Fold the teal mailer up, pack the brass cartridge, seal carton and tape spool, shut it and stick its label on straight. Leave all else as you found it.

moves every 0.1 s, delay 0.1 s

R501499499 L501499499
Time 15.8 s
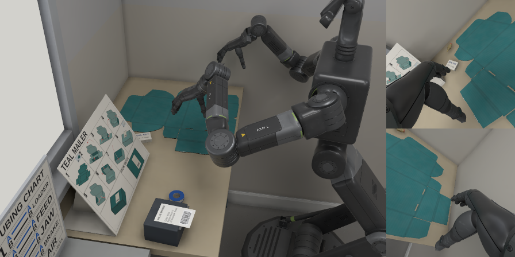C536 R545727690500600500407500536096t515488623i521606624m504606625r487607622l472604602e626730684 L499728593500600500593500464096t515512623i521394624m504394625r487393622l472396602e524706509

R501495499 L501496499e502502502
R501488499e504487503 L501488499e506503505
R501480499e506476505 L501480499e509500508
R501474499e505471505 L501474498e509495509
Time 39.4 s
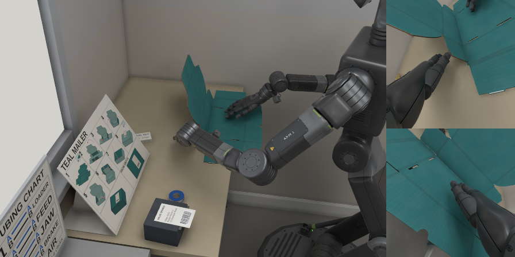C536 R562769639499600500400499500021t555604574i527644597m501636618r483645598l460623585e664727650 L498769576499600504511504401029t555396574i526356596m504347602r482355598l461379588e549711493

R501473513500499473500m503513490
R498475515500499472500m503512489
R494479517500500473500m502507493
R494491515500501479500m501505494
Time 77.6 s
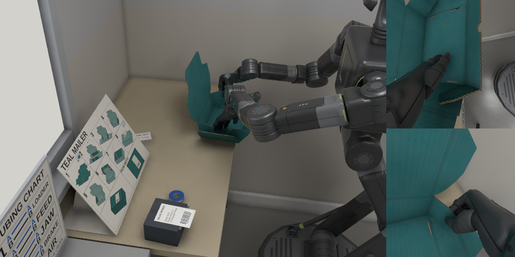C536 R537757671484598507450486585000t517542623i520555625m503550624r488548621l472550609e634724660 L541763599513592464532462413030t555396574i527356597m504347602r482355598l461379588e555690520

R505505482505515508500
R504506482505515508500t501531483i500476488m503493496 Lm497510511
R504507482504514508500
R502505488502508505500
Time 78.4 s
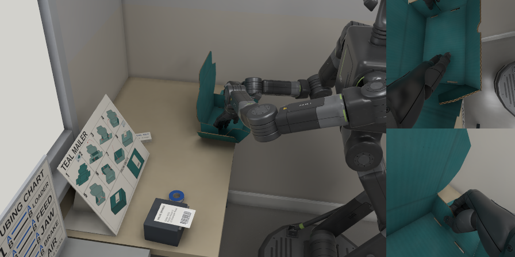C536 R539759663471593521479472594000t519543623i520557626m503548623r488548621l472550609e635732646 L542763599513592464532462413030t555396574i527356597m504347603r482355598l461379588e555690520

R499505497t496530483m501495497
R499509497 Lm499512511
R500513496
R499516497 Lm499511510
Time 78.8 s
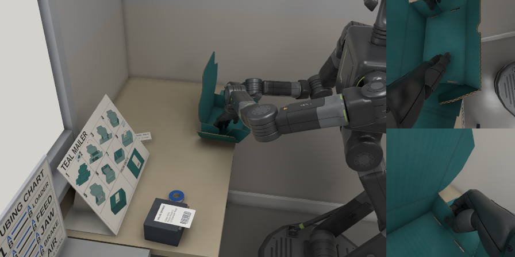C536 R540760663471593522479472594000t519543623i520557626m504548623r488548621l472550609e636733646 L542763599513592464532462413030t555396574i527356597m504347603r482355598l460379588e555690520

R498517497t495529483i499473486 Lm499510509
R498519497t501531482i499477490m501494497
R498521497 Lm500511510l500501500
R497521498
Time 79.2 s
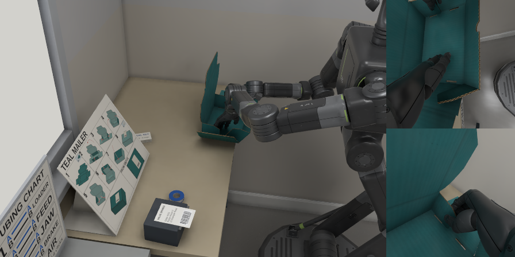C536 R540761662469593522479471593000t520546621i521559627m503550624r488548621l472550609e636733645 L542763598513592463532461413030t555396574i527356597m503345600r482355598l460379588e555690521

R497521499 L500509495m501511512l500497497
R497522499 Ll499496495
R497522499
R497523499t499524486i498473488 L499509496m501513514
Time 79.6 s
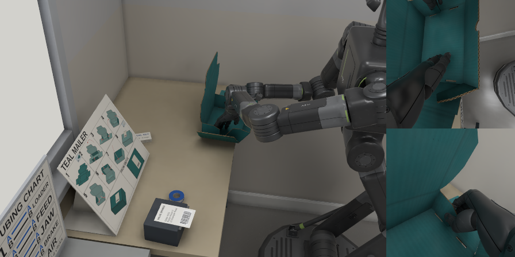C536 R540762662469592523479470593000t521549620i521561627m503551625r488548621l472550609e637733645 L542763598513592463532461414031t555396574i527356597m503344599r482355598l461379588e556690521

R497523499 L499509496m501514515
R497523499 Lm501515515
Lm501515515
Lm501516515
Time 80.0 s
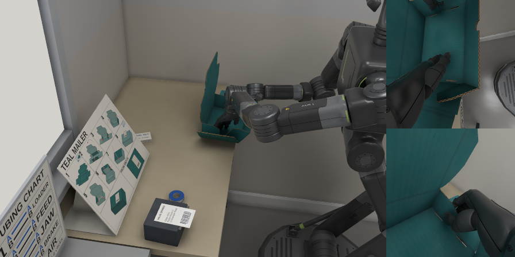C536 R541763662469592523480469593000t523551619i522562627m503551625r488548621l472550609e637734644 L542763598513592464532462413031t555396574i527356597m504345599r482355598l461380588e556690520

L500510495m501516516
Lm501516516
R496521499 L500509495m501517516
R495521499 B500501499
R494521499497498496500 L500509495493499497500 B501502496
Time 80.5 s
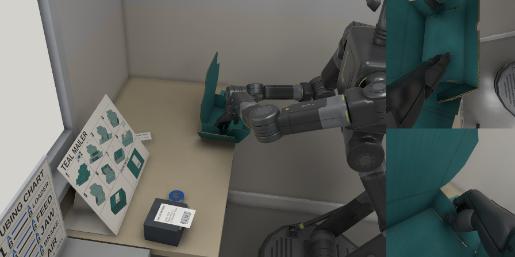C536 R540763662469592524480469593000t523551619i523562627m503551625r488548621l472550609e637734644 L542763598513592464532462413031t555396574i527356597m504345600r482355598l461380588e556690520

R492521498497497496500 L500509494493498497500m502518516 B501504493
R491520498497496496500 L499510493493498496500 B501506490
R489520497497496496500 L499510492493497496500m502517516 B502508488
R488520497498496496500 L499510491493496496500 B502509485
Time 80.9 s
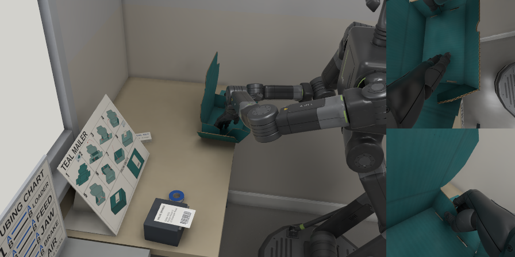C536 R540763662469592523479470593000t524551619i523562627m503551625r488548621l472550609e637733643 L542763598512593464532462413030t555396574i527356597m504346601r482355598l461380588e554690520

R487520496497495496500 L499509491493496497500 B502510483
R487520496497494496500 L499509492493496497500m502518517 B503511481
R487520496497494496500 L499509492493496496500 B503512479
R486520496497494496500 L499509491493495496500 B503513478
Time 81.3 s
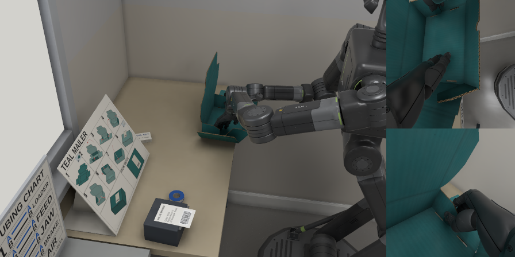C536 R540763662469592524479469593000t524551619i523562627m503551625r488548621l472550609e637733639 L542763598512593464533462413030t555396574i527356597m504346601r482355598l460379588e550690519

R486520496497494496500 L500510491493495496500m502518516 B503514477
R486520496497494496500 L500510491493495497500 B504514478
R486520496497494497500 L500510491493496497500 B503513478
R486520495497494497500 L499510491493496496500m501519517 B503512479
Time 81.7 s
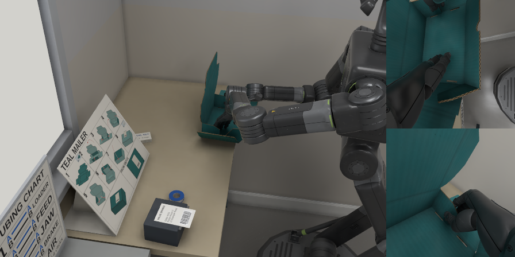C536 R540763662470592524479469593000t524551619i523562627m503551625r488548621l472550609e638732634 L542763598513593465533463413030t555396574i527356597m505346601r482355598l460379588e545691518

R487520496497495496500 L499509492493495496500 B503512480
R488520496497495496500 L500509492492496497500 B503511481
R488520496497495497500 L499510492492497497500 B502510483
R490520497497496497500 L500510493493497497500 B502509485
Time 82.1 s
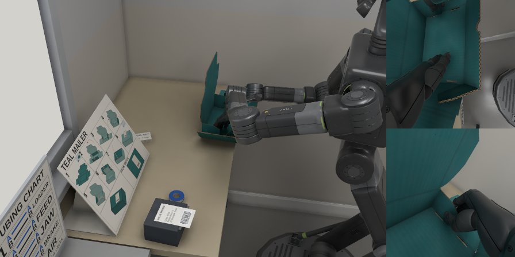C536 R540763662470592524480469593000t524551619i523562627m503551625r488548621l472550609e638732630 L542763598513593465532462413030t555396574i527356597m504346601r482355598l460379588e540691518

R491520498497496496500 L501510493493497496500 B502507488
R493520498 L500510493 B502505491
R495520499 L500510494492498497500 B501504494
R496520499497498497500 Lm502520517
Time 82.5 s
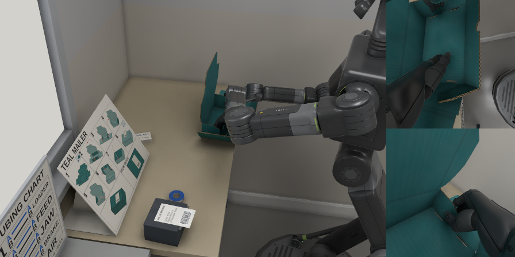C536 R540763662470592524479469593000t524551619i523562627m503551625r488548621l472550609e639732627 L542763598513593465532462413030t555396574i527356597m504346601r482355598l460379588e537691519

Ll500501500
L501510495493500496500m501520517
R497521499 Ll500497496
L500510493l499496495
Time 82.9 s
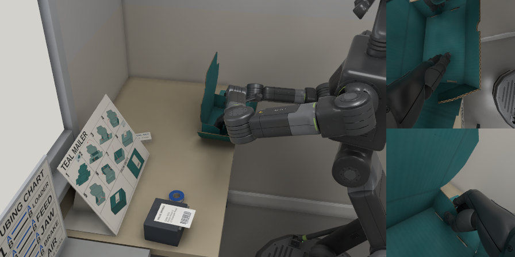C536 R540763662469592524479469593000t524551619i523562627m503551625r488548621l472550609e639732627 L542763598512593465533463413030t555396574i527356597m504347602r482355598l461381590e536691518

hold
hold
L499503499m501519517
L497496503
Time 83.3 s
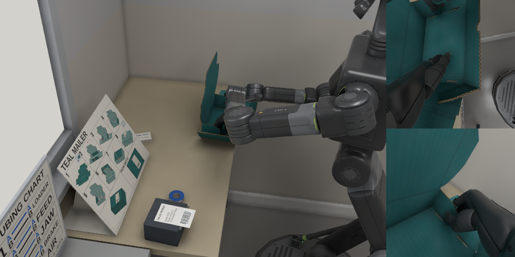C536 R540763662469592524479469593000t524551619i523562627m503551625r488548621l472550609e639732627 L542763598513593465532462413030t555396574i527356597m505347602r482355598l460380589e536691518

L496491506
L496488508m501516512
L495486510
L496482509m499493495
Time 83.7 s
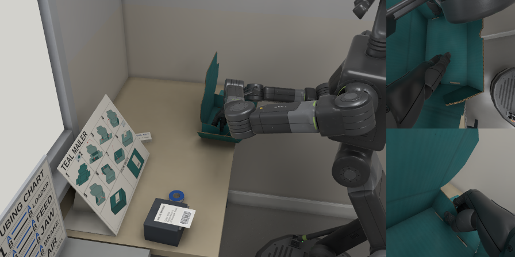C536 R540763662469592524479469593000t524551619i523562627m503551625r488548621l472550609e639732627 L541757601515590460531457415019t555396574i527356597m506368620r482355598l460380589e538688524

L502474495501499501500m499485488
L510466481504497502500m499485488
L512464474507496502500m499490491e479482463
L514464477509495503500m500493493e483484465
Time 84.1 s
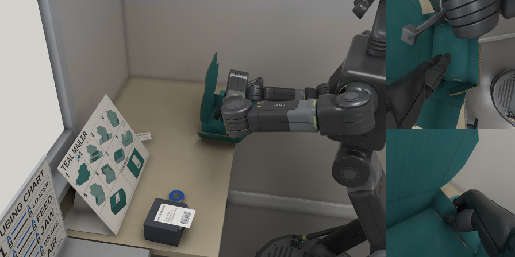C536 R540763662469592524479469593000t524551619i523562627m503551625r488548621l472550609e639732627 L544746597514592464535461415027t555396574i527356597m505352608r482355598l460380588e534684518

L513469484511494505500
L512475492513493506500
L512477497515493507500
L511477499515494507500
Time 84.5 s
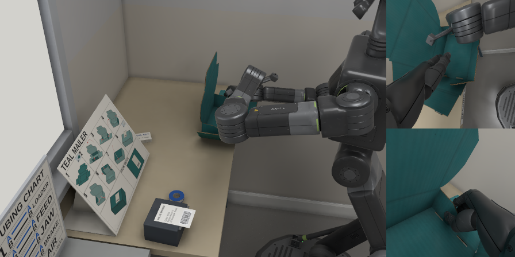C536 R540763662469592524479469593000t524551619i523562627m503551625r488548621l472550609e639732627 L550733591508598483545481413030t555396574i527356597m505347602r482355598l460380588e528679505

L506474504514494507500
L499470511513495507500
L493467519511496507500e498487507
L489467525510497506500
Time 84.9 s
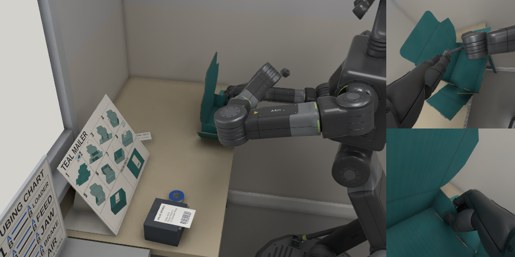C536 R540763662469592524479469593000t524551619i523562627m503551625r488548621l472550609e639732627 L551721594497600505553506415030t555396574i527356597m505347602r482355598l460379588e527679501

L486475531507498505500
L486485534505499504500
L487494536503500502500
L489501535502500501500
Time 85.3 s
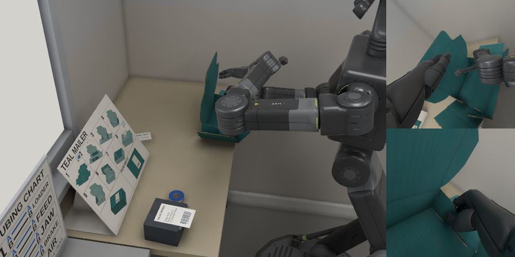C536 R540763662469592524479469593000t524551619i523562627m503551625r488548621l472550609e639732627 L547711607490598514555518418030t555396574i527356597m505347602r482355598l460379588e528674509

L489504534
L489504533502500501500l500498497
L486504531e508498521
L482505527
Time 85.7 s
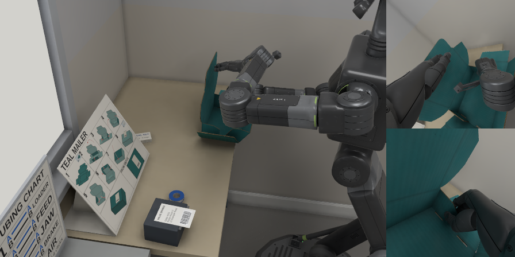C536 R540763662469592524479469593000t524551619i523562627m503551625r488548621l472550609e639732627 L543712621489598516554520418030t555396574i527356597m505347602r482355598l461379588e531675519

L476504521
L472505513
L471505509
L472505508r500499499
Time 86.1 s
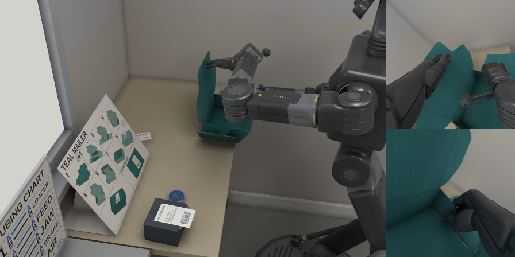C536 R540763662469592524479469593000t524551619i523562627m503551625r488548621l472550609e639732627 L533714629488598516554520418030t555396574i527356597m505347602r483356598l461379588e533674524

L473507507
L474508507
L475509507e501499502
L478509506r498499499
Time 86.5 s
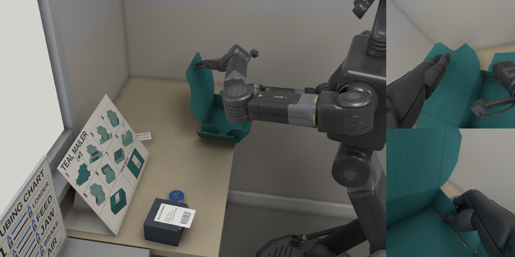C536 R540763662469592524479469593000t524551619i523562627m503551625r488548621l472550609e639732627 L523716632488598517554520418030t555396574i527356597m505347602r483355598l461379588e534675525

L486507504
hold
L497501501r498499498
L497501501
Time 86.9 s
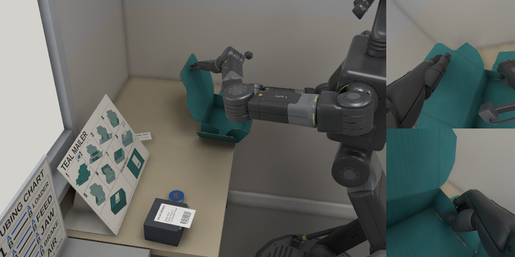C536 R540763662469592524479469593000t524551619i523562627m503551625r488548621l472550609e639732627 L519718633488598517554521418030t555396574i527356597m505347602r483355597l461379588e534675526

Lr498500499
hold
L504499497r498501501
L517494488
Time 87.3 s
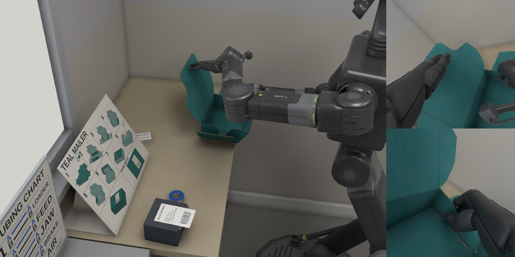C536 R540763662469592524479469593000t524551619i523562627m503551625r488548621l472550609e639732627 L520718632488598517554521418030t555396574i527356597m505347602r482354596l461379588e534675525

L526490481499500499500
L529489478498500498500r499501502
L529489477e493494486
L530490474498499498500r500500501e493493485
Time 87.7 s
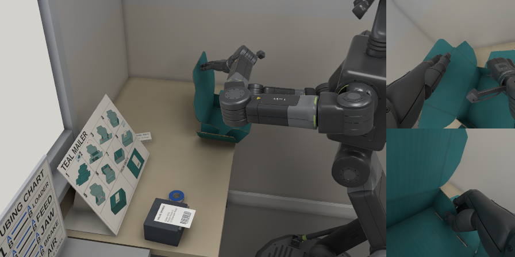C536 R540763662469592524479469593000t524551619i523562627m503551625r488548621l472550609e639732627 L531713624489598516554520418030t555396574i527356597m505347602r481355598l461379588e532675520

L527495469r501500500e493498481
L520502462499498498500e492502474
L513508456499497499500r501498497
L510512452499497499500r500497497
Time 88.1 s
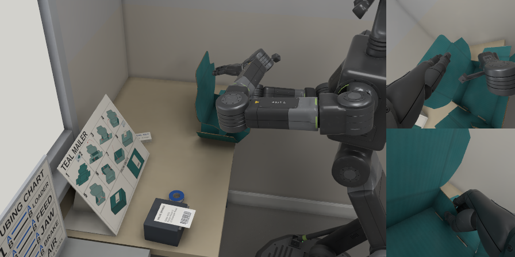C536 R540763662469592524479469593000t524551619i523562627m503551625r488548621l472550609e639732627 L543712606489598515557519420030t555396574i527356597m505347602r482357600l461379588e528675507

L509514452499497499500l500501500
L510517452499497499500
L513520454499496499500r500499498l499497497e501512467
L517525458498494499500r500500499e502514473
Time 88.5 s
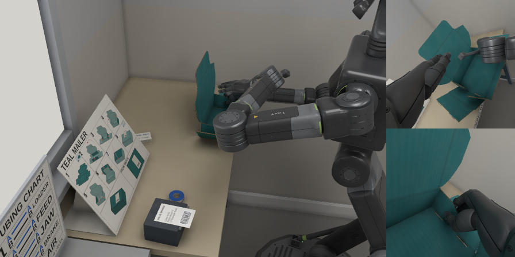C536 R540763662469592524479469593000t524551619i523562627m503551625r488548621l472550609e639732627 L547718588489598515560519422030t555396574i527356597m505347602r482354597l461382591e526679495

L519529461498494499500r500501500e506519479
L521530462499494499500r500501501l500501500e508523479
L519533464500493501500l500501500e510526481
L514537467500492503500
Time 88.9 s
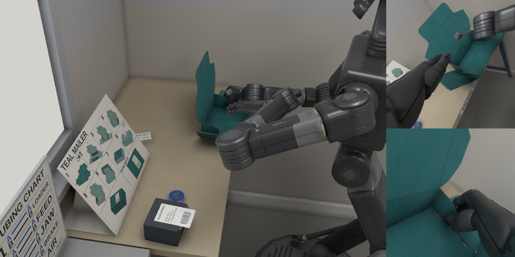C536 R540763662469592524479469593000t524551619i523562627m503551625r488548621l472550609e639732627 L556729570488598514567518428030t555396574i527356597m505347602r482355597l461380589e529686484

L506542472500491506500l499496495
L497547478500491510500e517530488
L491551481501490513500e518528492
L488552483501490514500l500498497e519528494
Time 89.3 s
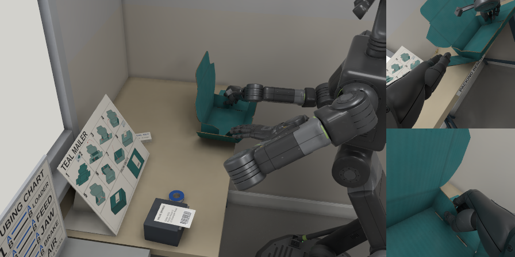C536 R540763662469592524479469593000t524551619i523562627m503551625r488548621l472550609e639732627 L557748558475596513574528438030t555396574i527356597m505347602r482355597l460379588e535699477

L491540488501493510500l500501501e515522497
L495519495500497505500
Ll499497496
L498500502
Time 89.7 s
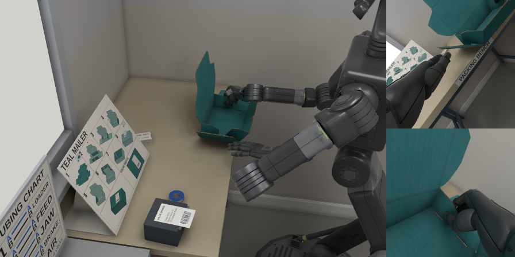C536 R540763662469592524479469593000t524552619i523562627m503551625r488548621l472550609e639732627 L554761553462592511574538445030t555396574i527356597m505347602r482355597l461381590e541708475

hold
Lt501500500l500498498
Lt505503502i502499499m500499499l500498498
Lt509508505i505498498m500498498r498499499l498498497
Lt506509509i507498497m501497497r496498497l495498496
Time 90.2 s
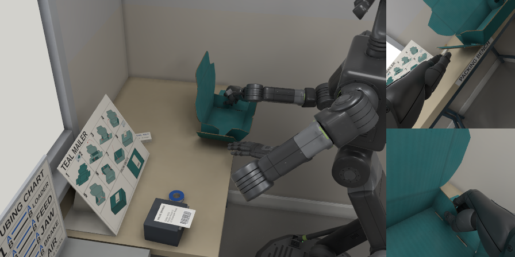C536 R540763662469592524479469593000t524552619i523562627m503551625r488548621l472550609e639732627 L554761553462592511575538445031t557397575i527356596m505346602r482355597l460378587e541708475

Lt507509507m501498497r496497496l492498496
Lt506507504r497498497l492498495
Lt504505503l495498496
hold
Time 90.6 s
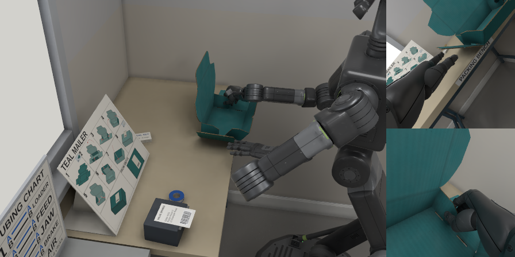C536 R540763662469592524479469593000t524552619i523562627m503551625r488548621l472550609e639732627 L554761553462592511575538445043t566408584i534354594m506345601r478353594l453377584e541708475

Lt502502501
Lr507512513l512507510
Lr508512513l511505509
Lr506512512l511504506
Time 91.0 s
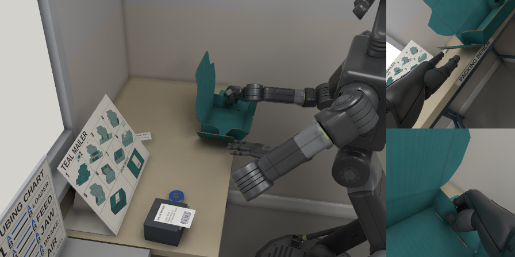C536 R540763662469592524479469593000t524552619i523562627m503551625r488548621l472550609e639732627 L554761553462592511575538445046t569411585i534354593m506346601r479355597l454378585e541708475

Lr503514510l506506506
Lr502514510l504508507
Lr501515509l502508507
Lr501512506l502509506
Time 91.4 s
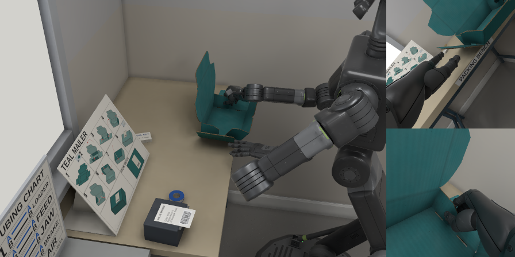C536 R540763662469592524479469593000t524552619i523562627m503551625r488548621l472550609e639732627 L554761553462592511575538445046t569411585i534354593m506346601r486374613l466387596e541708475

Ll501507504
Lr500503501
Ll501502502
Ll501503502
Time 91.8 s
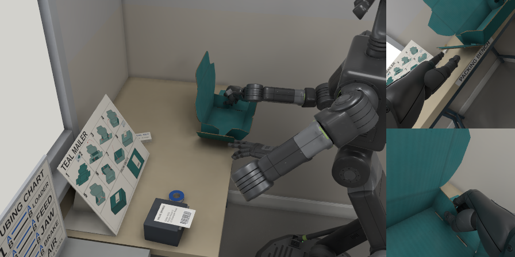C536 R540763662469592524479469593000t524552619i523562627m503551625r488548621l472550609e639732627 L554761553462592511575538445046t569411585i534354593m506346601r487386619l468397602e541708475

Ll500502501
Ll500499499
Ll500498499
L498500502l500500501
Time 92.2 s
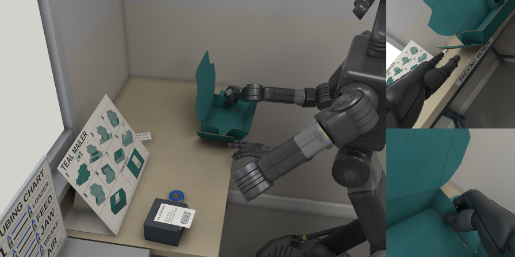C536 R540763662469592524479469593000t524552619i523562627m503551625r488548621l472550609e638732627 L554761553462592511575538445046t569411585i534354593m506346601r487386619l468398603e541708475

L497501504l500501501
L496501504l499500500
L497501503l500498499
Ll500498499
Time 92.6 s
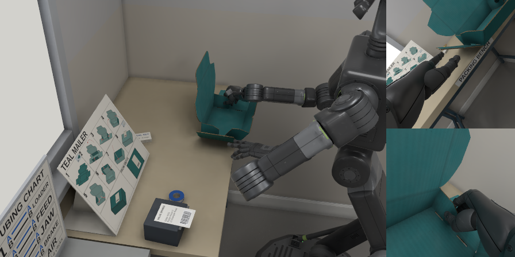C536 R540763662469592524479469593000t524552619i523562627m503551625r488548621l472550609e638732627 L554761554462592511575538445046t569411585i534354593m506346601r487386619l468398604e541708476

hold
hold
L495514512499499503500
L491527522499498506500
L493527527499497507500e512518531
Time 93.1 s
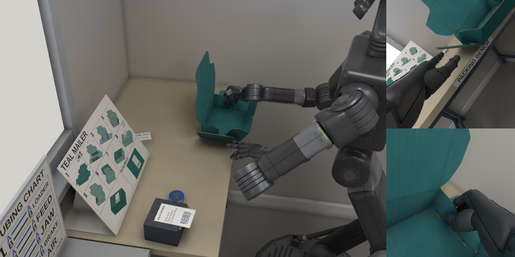C536 R540763662469592524479469593000t524552619i523562627m503551625r488548621l472550609e638732627 L553765556459591510574539445046t569411585i534354593m506346601r487386619l468397603e542709477

R499521499 L497519528498496506500e512515533
L502511528498496504500e513514532
L505504527498497503500e512512529
L506500525498497503500
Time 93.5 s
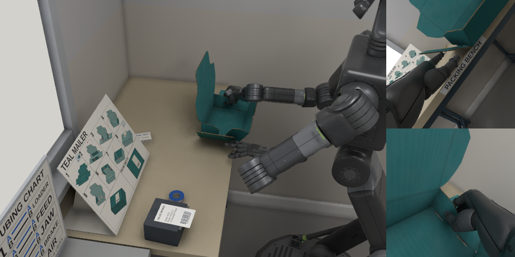C536 R540763662469592524479469593000t524552619i523562627m503551625r488548621l472550609e639731627 L552772567451587506573544448046t569411585i534354593m506346601r487386619l468397603e547716491

L506499524498497502500e516512522
R498521499 L506499523498497502500e520514517
L506499521498497502500e522515514
L505499520499497502500e522515513
